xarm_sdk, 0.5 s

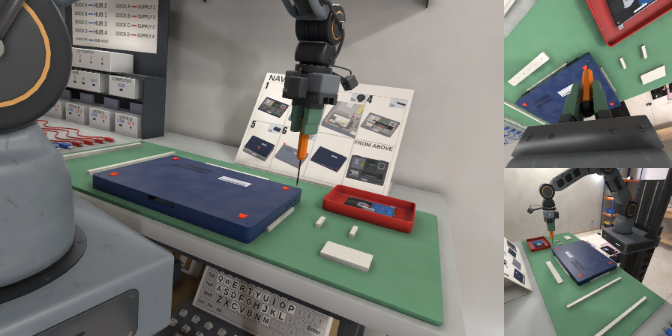R 585 2 168, 0 0 -100, -20 -98 0, 18. Base. Camera -9 -317 257, 78 57 -27, 61 -78 12
arm.set_servo_cartesian([585.0, 2.1, 168.1, -179.9, -0.2, -11.8])
arm.set_gripper_position(160)
base.move(0.0, 0.0, 0.0)

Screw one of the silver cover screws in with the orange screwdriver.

arm.set_servo_cartesian([584.9, 2.1, 162.0, -179.9, -0.2, -11.8])
arm.set_gripper_position(76)
